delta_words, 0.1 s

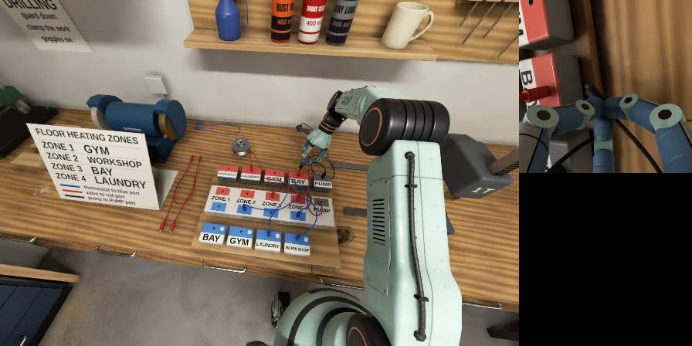R 191 605 484, -38 87 -31, 66 49 57, 1, tips 0 -10 145, 8 2 143, -7 2 143. Base. Camera 675, 0 82 58, 100 0 0

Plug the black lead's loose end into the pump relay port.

R right 19 up 37 away 2 tipaway 6 ccw 10 tipright 5 close 1t500508496i484494489m515494489 B500500500
